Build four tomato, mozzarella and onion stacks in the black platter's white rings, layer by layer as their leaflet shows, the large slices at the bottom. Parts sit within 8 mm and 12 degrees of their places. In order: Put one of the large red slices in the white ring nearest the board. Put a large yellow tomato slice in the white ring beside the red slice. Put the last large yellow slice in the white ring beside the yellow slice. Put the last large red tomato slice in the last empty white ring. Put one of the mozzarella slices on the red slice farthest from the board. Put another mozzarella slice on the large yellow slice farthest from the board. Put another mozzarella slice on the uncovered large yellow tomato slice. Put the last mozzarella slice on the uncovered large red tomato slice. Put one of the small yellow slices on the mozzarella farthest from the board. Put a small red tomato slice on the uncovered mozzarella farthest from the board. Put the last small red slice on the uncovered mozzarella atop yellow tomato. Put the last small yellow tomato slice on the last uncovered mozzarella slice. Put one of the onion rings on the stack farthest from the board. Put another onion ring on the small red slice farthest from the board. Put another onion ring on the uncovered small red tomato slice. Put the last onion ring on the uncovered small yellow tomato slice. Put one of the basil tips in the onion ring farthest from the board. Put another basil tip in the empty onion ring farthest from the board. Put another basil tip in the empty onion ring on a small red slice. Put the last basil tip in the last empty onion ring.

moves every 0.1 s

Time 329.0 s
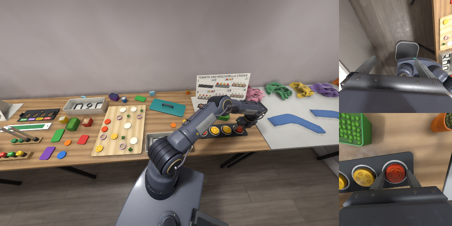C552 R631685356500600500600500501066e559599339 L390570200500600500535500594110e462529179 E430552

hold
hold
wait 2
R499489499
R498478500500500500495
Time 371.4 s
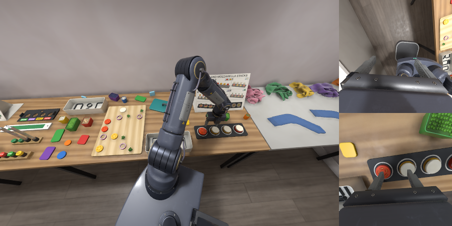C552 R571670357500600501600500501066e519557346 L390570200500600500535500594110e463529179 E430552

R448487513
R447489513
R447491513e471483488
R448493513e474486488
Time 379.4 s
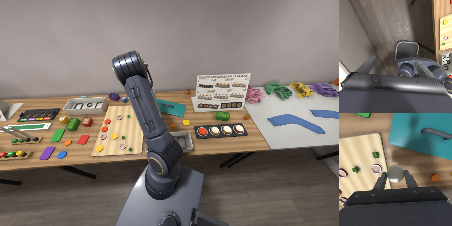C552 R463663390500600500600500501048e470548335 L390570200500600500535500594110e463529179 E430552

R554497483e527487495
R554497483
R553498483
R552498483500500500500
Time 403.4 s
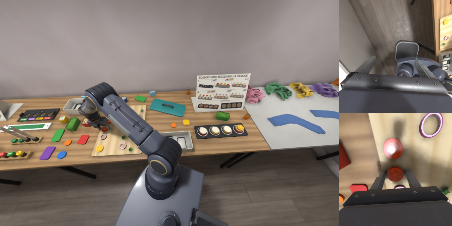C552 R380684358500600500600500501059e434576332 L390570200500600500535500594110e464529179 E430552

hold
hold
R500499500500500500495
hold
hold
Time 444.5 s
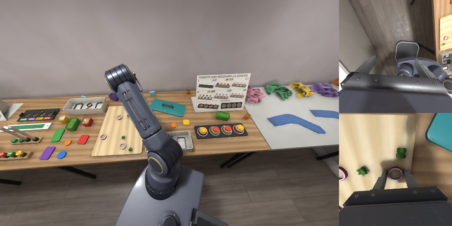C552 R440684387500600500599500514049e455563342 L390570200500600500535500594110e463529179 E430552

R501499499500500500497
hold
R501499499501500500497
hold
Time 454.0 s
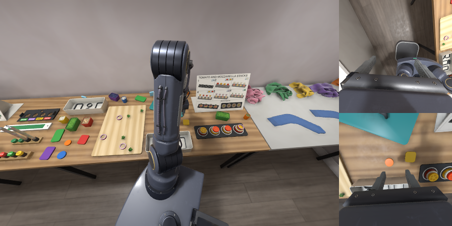C552 R516656369501600500600499509055e501536323 L390570200500600500535500594110e463529179 E430552

R448501487499499501500
R446501485
R448501484500499500500
R448501482
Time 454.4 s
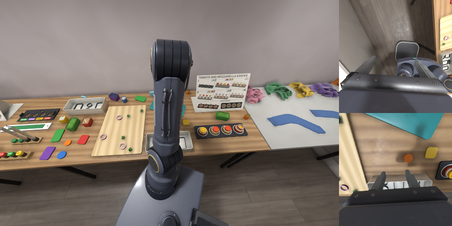C552 R490657363501600500599499511055e500534319 L390570200500600500535500594110e463529179 E430552

R449502480500499501500
R450503479500499501500
R451503478
R452504477500499500500
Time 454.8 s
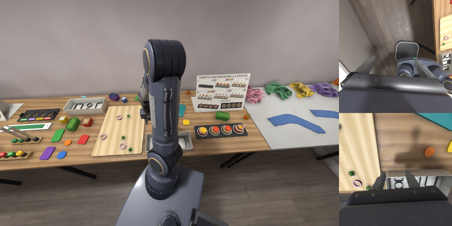C552 R468659354500600500599500512055e496535320 L390570200500600500535500594110e463529179 E430552

R452505475
R453505474500499501500e471503501
R453506472500499501500
R455507472
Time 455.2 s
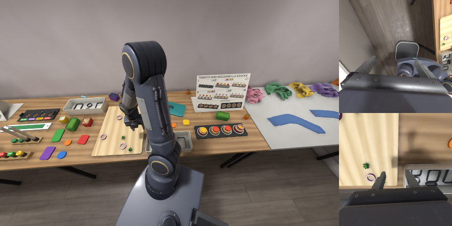C552 R448661343500600500599499514055e484536321 L390570200500600500535500594110e463529179 E430552

R457509471500499500500
R456512470
R458516470499499501500
R462519471499499501500
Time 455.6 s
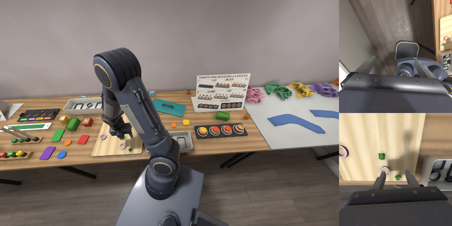C552 R431666332501600500599499515055e467540318 L390570200500600500535500594110e463529179 E430552

R470525476500499501500
R480528484500499501500
R491524492
R498518497
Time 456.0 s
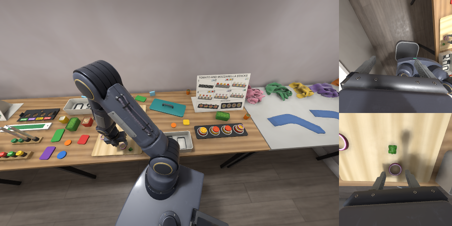C552 R421679325500600500599500516055e451547317 L390570200500600500535500594110e463529179 E430552

R500510500
hold
hold
hold
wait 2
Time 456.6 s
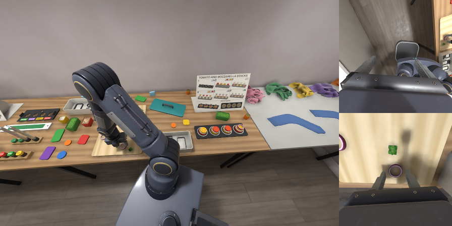C552 R421680325500600500599500516055e449549317 L390570200500600500535500594110e463529179 E430552

R503500500
hold
hold
hold
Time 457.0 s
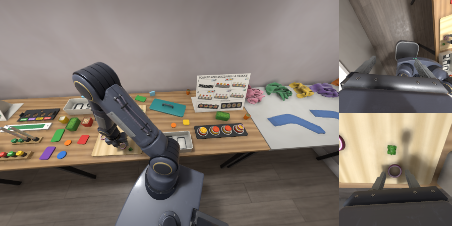C552 R421680325500600500599500516055e449549317 L390570200500600500535500594110e463529179 E430552

R500505500500499500497
R499511500
R499510500500500500500
R500506500
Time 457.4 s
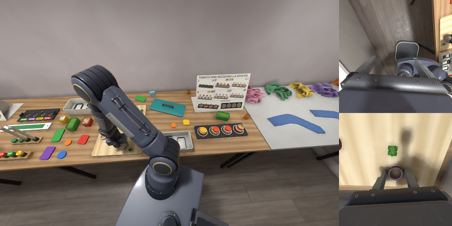C552 R421684325500600500599500517052e447551318 L390570200500600500535500594110e463529179 E430552

R501502500500500500497
hold
R501499500500500500497
hold
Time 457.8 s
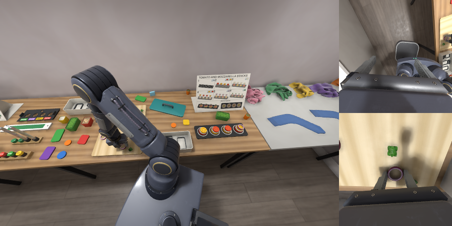C552 R421684325500600500599500517046e446552318 L390570200500600500535500594110e463529179 E430552

R501500499500500500497
hold
R501500500500500500497
R501499500
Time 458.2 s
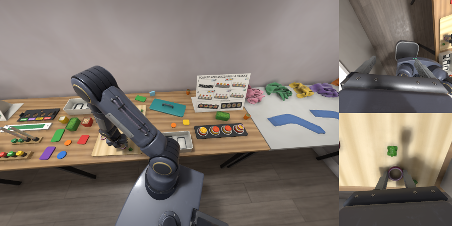C552 R421685325500600500599500517041e446552318 L390570200500600500535500594110e463529179 E430552

hold
hold
R501490500500500500497
R502480501500500500496
R508471506500500501508
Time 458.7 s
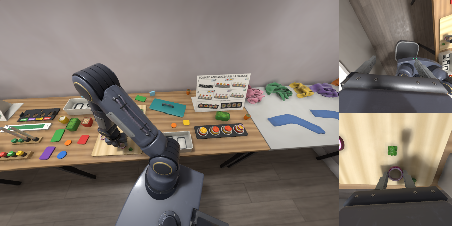C552 R421680325500600500599500517040e449549318 L390570200500600500535500594110e463529179 E430552

R517467512
R527468521
R536474527
R540481529500501499500
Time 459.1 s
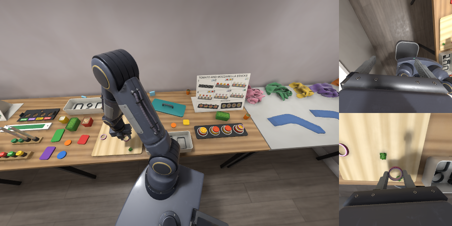C552 R432667333499600499599501517040e467540320 L390570200500600500535500594110e463529179 E430552

R543484529
R545487528
R546489528
R547491527
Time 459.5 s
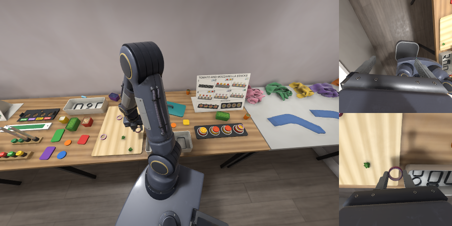C552 R451662346500600499599500516040e484536322 L390570200500600500535500594110e463529179 E430552

R549492526501501500500
R548493523
R549493522
R549494521
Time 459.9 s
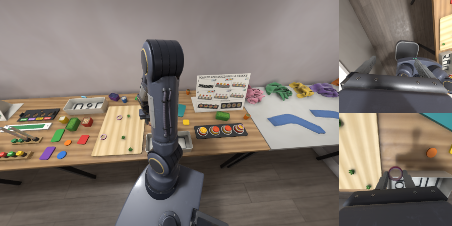C552 R469659355499600500599501515040e496535320 L390570200500600500535500594110e463529179 E430552

R550495519
R552496517
R552497515
R552497514500501500500
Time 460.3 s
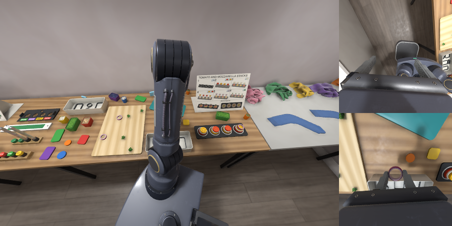C552 R494657364499600500599501515040e501534319 L390570200500600500535500594110e463529179 E430552

R552497512
R554498510
R554498509
R554499506500500499500
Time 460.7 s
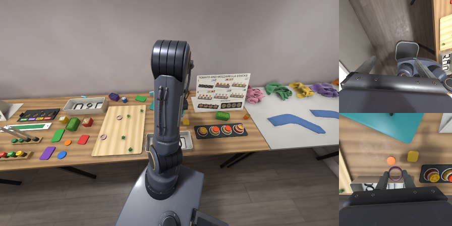C552 R517656368499600500599501514040e501536322 L390570200500600500535500594110e463529179 E430552

R555499504
R555499502
R554500500
R555500498
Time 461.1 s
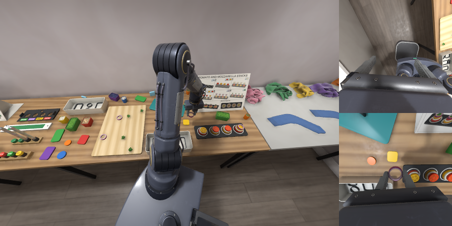C552 R541656369500600500599500514040e502541331 L390570200500600500535500594110e463529179 E430552

R554501497501501500500
R554501495
R555502493
R554502491500500499500
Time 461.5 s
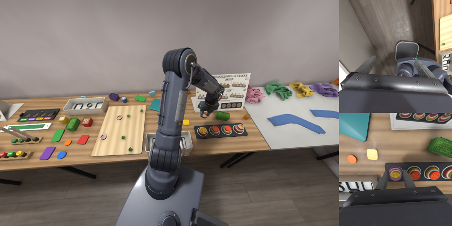C552 R564657367499600500599501513040e510549340 L390570200500600500535500594110e463529179 E430552

R554503490
R553504488
R553505486
R552507485
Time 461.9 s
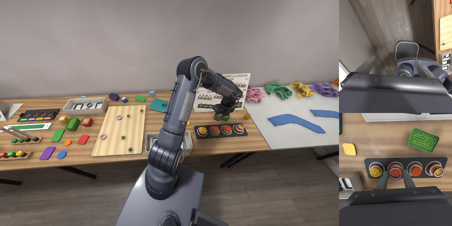C552 R587659362500600500599501513040e523559346 L390570200500600500535500594110e463529179 E430552

R549509485500501500500
R543513485
R534516488
R521517492
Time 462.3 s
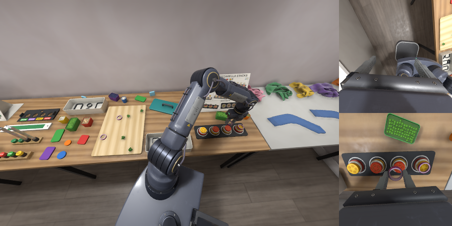C552 R606665356499600499599501512040e537570346 L390570200500600500535500594110e462529179 E430552

R508514496
R501508498
R500502499
hold
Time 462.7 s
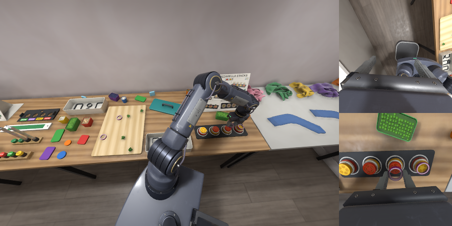C552 R608669355499600500599501512040e540573346 L390570200500600500535500594110e462529179 E430552

hold
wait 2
R498499499
hold
hold
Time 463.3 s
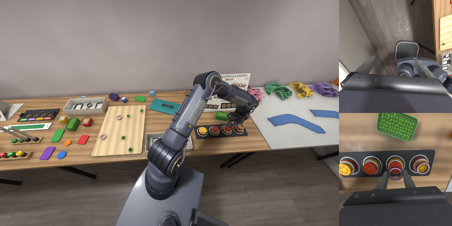C552 R608669355499600500599501512040e539573347 L390570200500600500535500594110e462529179 E430552

hold
R499505499
R499512499
R500517499
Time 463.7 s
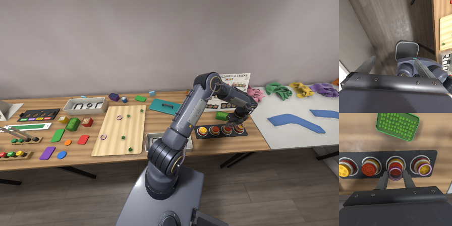C552 R607672355499600500599501512040e540574347 L390570200500600500535500594110e463529179 E430552

R500517499
R500512499
R499507499500500499515
hold
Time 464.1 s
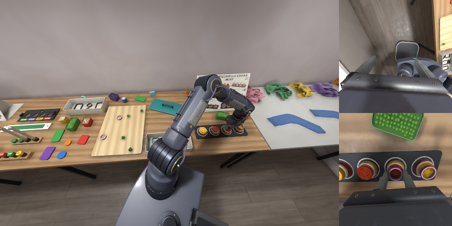C552 R607677355500600499599500512040e541577348 L390570200500600500535500594110e462529179 E430552

hold
hold
hold
hold
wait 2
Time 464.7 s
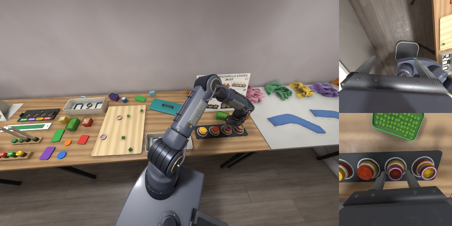C552 R607677355500600499599500512055e541577348 L390570200500600500535500594110e462529179 E430552

R498490500
R493482501
R479478502
R464480504
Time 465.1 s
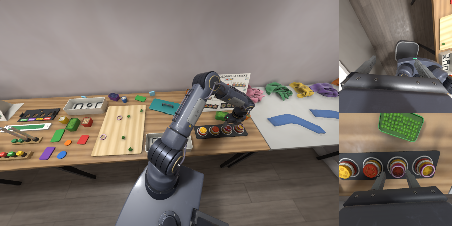C552 R603672355500600500599500512055e537572347 L390570200500600500535500594110e462529179 E430552

R453483505e464470500
R448488506e463472498
R446491507e464472494
R445492506500500501500e466473491
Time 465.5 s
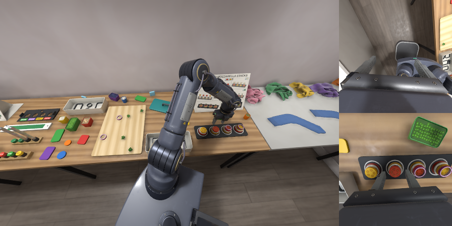C552 R582666358501600500599499512055e522559346 L390570200500600500535500594110e463529179 E430552

R444493506
R444495506
R444496507
R443496507
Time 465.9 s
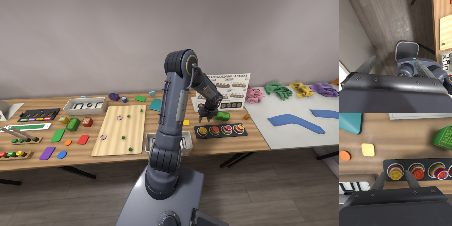C552 R558664362500600500599500512055e509549340 L390570200500600500535500594110e463529179 E430552

R445497506
R445497506
R445497507
R444498507
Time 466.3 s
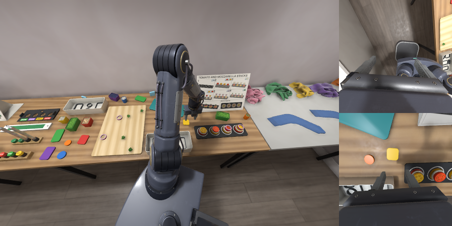C552 R534663366500600500599500512055e501542332 L390570200500600500535500594110e463529179 E430552

R445499506
R444499506
R445499507
R444499507
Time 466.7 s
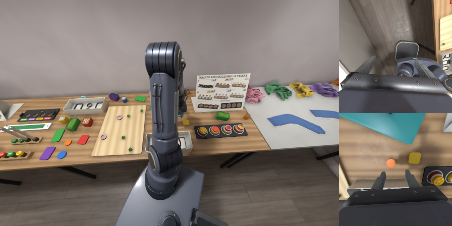C552 R513663368500600500599500512055e495539328 L390570200500600500535500594110e463529179 E430552

R444499507
R445500507
R444501506500500500500
R444501506
